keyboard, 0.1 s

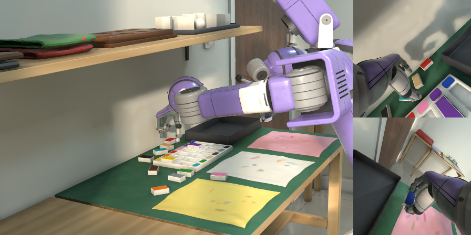R 333 474 1978, 0 100 0, 58 1 82, 42, tips 15 18 124, 25 75 126, 6 75 125, -10 43 56. L -44 498 1806, -4 100 4, 71 6 -70, 44, tips 15 -6 125, 15 -87 125, 6 -43 74, -10 -40 66. Base. Camera 544, -1 23 97, 100 3 0

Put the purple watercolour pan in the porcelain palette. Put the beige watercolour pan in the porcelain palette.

R> x15 L> a2 f3 w2
